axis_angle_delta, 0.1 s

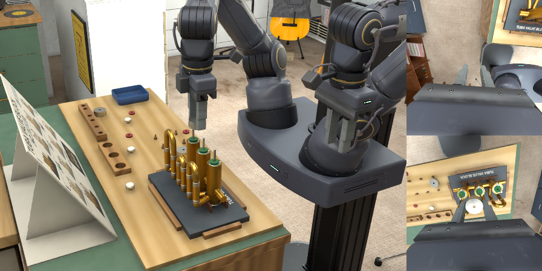R 430 98 1077, 0 0 -100, 8 100 0, 39. L 267 378 1125, 0 0 -100, 0 -100 0, 29. Base. Camera 856 996 1583, -39 -79 -48, -90 44 1

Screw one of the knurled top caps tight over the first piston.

right position: -0.4 4.7 -0.1; rotation: 0.01 0.02 1.00 13.5; gripper: 3.1
left position: 0.0 0.0 0.0; rotation: -0.27 -0.96 0.08 0.1
